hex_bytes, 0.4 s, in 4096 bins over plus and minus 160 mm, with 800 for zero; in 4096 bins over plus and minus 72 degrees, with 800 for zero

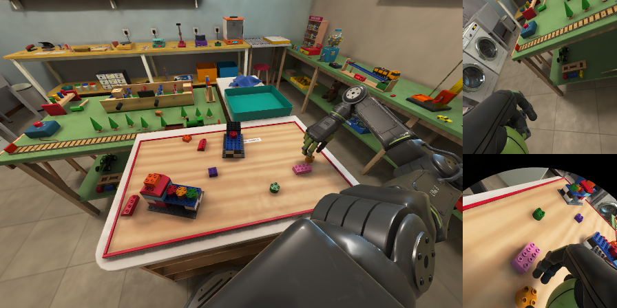R 324 426 434, 0 100 0, -91 0 -41, 38, tips 15 20 124, 24 73 125, 6 73 125, -10 40 66, -22 39 59. L -612 355 128, 3 100 -3, 71 -4 -70, 33, tips 15 -14 110, 15 -80 111, 6 -44 74, -10 -41 66, -22 -40 59. Base. Head -36 45. Camera 486, 0 71 71, 100 0 0

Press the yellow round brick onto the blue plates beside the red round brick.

7F180E8038008008009AF800800800800800800800800800800800800800800800800800800800800800A5F800800800800800800800800800800800800800800800800800800800800
